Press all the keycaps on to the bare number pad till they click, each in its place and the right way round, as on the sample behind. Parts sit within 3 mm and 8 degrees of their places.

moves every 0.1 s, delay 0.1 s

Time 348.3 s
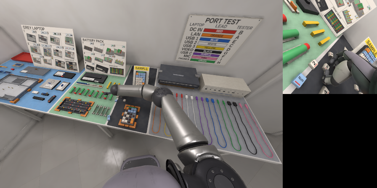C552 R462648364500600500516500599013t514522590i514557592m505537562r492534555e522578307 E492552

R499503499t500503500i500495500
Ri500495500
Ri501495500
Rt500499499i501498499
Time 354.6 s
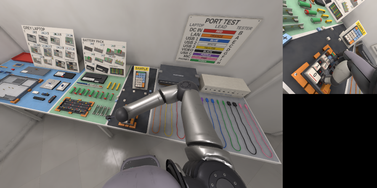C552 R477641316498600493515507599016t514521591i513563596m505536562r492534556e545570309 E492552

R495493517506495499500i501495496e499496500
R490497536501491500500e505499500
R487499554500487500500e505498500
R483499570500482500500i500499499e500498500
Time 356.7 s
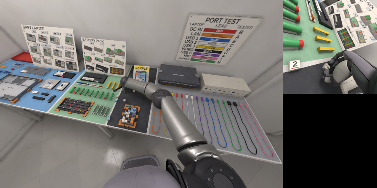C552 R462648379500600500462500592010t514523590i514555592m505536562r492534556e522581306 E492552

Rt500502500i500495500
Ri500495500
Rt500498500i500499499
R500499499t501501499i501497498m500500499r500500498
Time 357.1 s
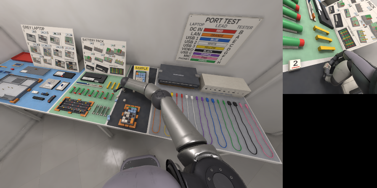C552 R462649379500600500461500592006t514525590i515551592m505536562r492534556e521582306 E492552

R500493499m500500497
R500486498t500504499r500500497
R502476491500496500500i500497499m500500497
R506471481500492500500m500500497r500500498e535478508
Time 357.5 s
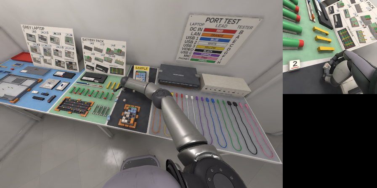C552 R462647378500600500462500592006t515525590i515551591m505536560r492534553e522580307 E492552

R511475463500484500500r500500498e552476507
R517483445500476500500m500500498e563479503
R521492429500469500500e568482497
R524497419500465500500m500501499r500501499e566486492
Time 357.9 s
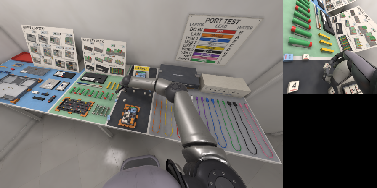C552 R465639367500600501446500584006t514525591i515551592m505536557r492534551e539572309 E492552

R525499413499463500500e561490487
R525499413499463500500
R523500420499465500500
R520501431499470500500
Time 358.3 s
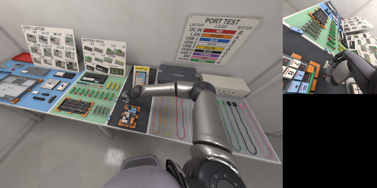C552 R474639338500600501415499553006t514525591i515551592m505537556r492535550e561569305 E492552

R514505449499478500500
R509509466499485500500e511504494
R504508482
hold
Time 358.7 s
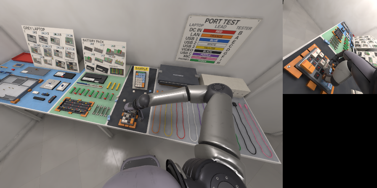C552 R480640318499600501403499525006t514525591i515551592m505537556r492535550e570567301 E492552

hold
hold
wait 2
R499500500
R498500500
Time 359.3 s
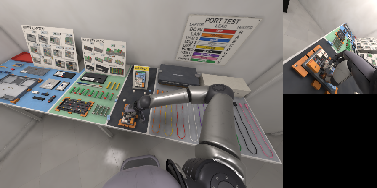C552 R481641316499600501403499522006t514525591i515551592m505537556r492535550e571567301 E492552

hold
hold
hold
R499503499499501499500
R498506499499502499500
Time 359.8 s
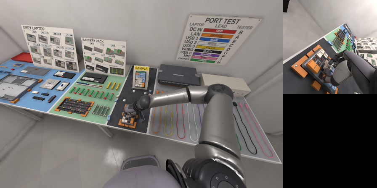C552 R480641316499600501403499523006t514525591i515551592m505537556r492535550e570567301 E492552

R498507499
R499506499
R499505499
hold
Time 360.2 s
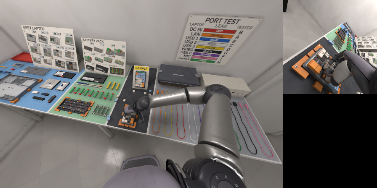C552 R480643316500600500403500524006t514525591i515551592m505537556r492535550e570568301 E492552

hold
hold
Rt500502499i500499500
R499499499500500499500t500500499i500500501
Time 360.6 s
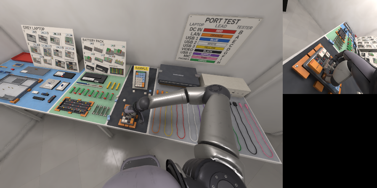C552 R480644316500600500403500524006t514525591i515551591m505537556r492535550e569569302 E492552

R499496499499500495500t500498500i500502500
R499493499498500491500t500497501i500503500
R505492501497500489500t499495500i499504499
R512494502497500489500t500498500i499505500m500499503r500499502
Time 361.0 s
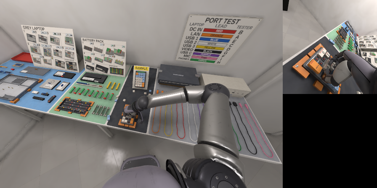C552 R480643316505600498403505524009t514523591i515552592m505537556r492535550e567567302 E492552

R511496501498500492500m500499504r500499504
R506498500m500500505
Ri500501500r500500503
Rm500500503
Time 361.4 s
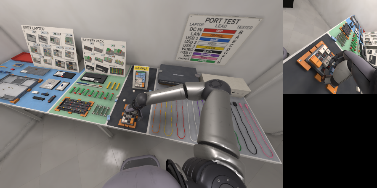C552 R484641316515599496404516524013t514521591i514557592m505536560r492534553e566563303 E492552

hold
R500500499r500500501
R502501496
R504501494501501501500
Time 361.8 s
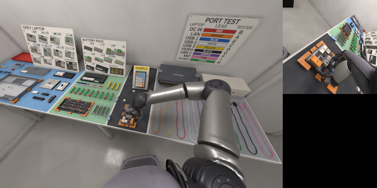C552 R484641317516599496404516524013t514521591i514558592m505536562r492534555e566563303 E492552

R503502495
R502503497
R500505499
R499506499
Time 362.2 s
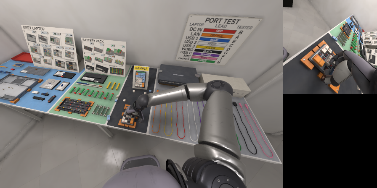C552 R485642315514599496404515525013t514521591i514558592m505536562r492534556e568563302 E492552

R499506499
R500508499
R500510499e499508501
R501511499i499502502e498510501
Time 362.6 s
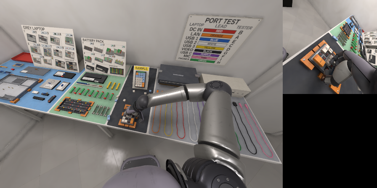C552 R485644315514599497404514525012t514521591i515556589m505536562r492534556e568564303 E492552

R502511499i499503504
Ri499504505
Ri498505506
Ri498506506
Ri498507507
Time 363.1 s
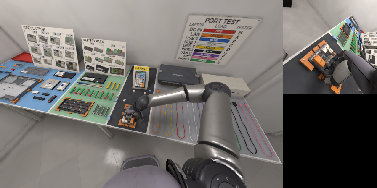C552 R485644316512599497404513525012t514521591i515555589m505536562r492534556e568566303 E492552

R502508499t500499500i498508507
R503501499500500499500i498509507
R503492499500500501500i498510507
R503486499502500507500
R500484499503499512500i498508503
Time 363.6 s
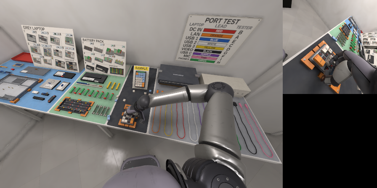C552 R485642315511599497404511525016t514520591i513561595m505536562r492534556e569565302 E492552

R493487499503497510500i500499498
R483493499501495506500i501495496
R465498500500490502500i501494496
R449500501500486500500e454502522
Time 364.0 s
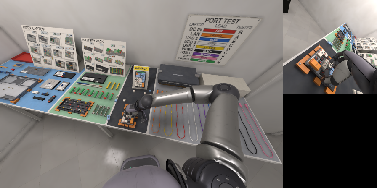C552 R481638315500600500402500521016t514520591i513561593m505536562r492534556e572565300 E492552

R435500501501481499500e441507523
R427501500500479500500e434515520
R429506499500479500500e435523513
R437513499500482501500e440527507
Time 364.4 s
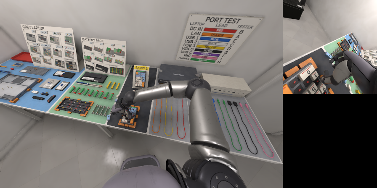C552 R459638316500600500400500498015t514520591i514559592m505536562r492534556e553567307 E492552

R455518499500487501500e455527501
R471518499501492501500e469522499
R486514500501496500500
R495512499
